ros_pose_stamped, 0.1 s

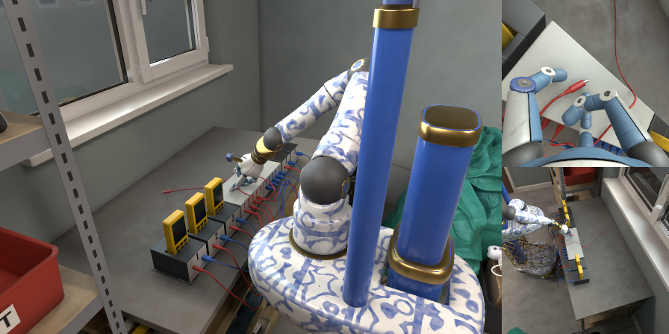R 445 -241 862, 61 -1 -79, 14 -98 12, 39, tips 0 -39 144, -18 -10 95, -18 13 144. Base. Camera -123 696 1501, 42 -78 -47, -89 -46 -4
pose: {position: {x: 0.4446, y: -0.2407, z: 0.8616}, orientation: {x: 0.942, y: 0.086, z: 0.323, w: 0.035}}
gripper: {position: 0.0386}
thumb: {thumb_x: 0.0000, thumb_y: -0.0389, thumb_z: 0.1435}
index: {index_x: -0.0180, index_y: -0.0102, index_z: 0.0952}
middle: {middle_x: -0.0184, middle_y: 0.0126, middle_z: 0.1438}
base: {forward: 0.0000, left: 0.0000, turn_left: 0.000}

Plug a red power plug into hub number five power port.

pose: {position: {x: 0.4445, y: -0.2416, z: 0.8599}, orientation: {x: 0.942, y: 0.086, z: 0.323, w: 0.035}}
gripper: {position: 0.0457}
thumb: {thumb_x: 0.0000, thumb_y: -0.0403, thumb_z: 0.1431}
index: {index_x: -0.0179, index_y: -0.0099, index_z: 0.0956}
middle: {middle_x: -0.0274, middle_y: 0.0126, middle_z: 0.1479}
base: {forward: 0.0000, left: -0.0002, turn_left: 0.000}
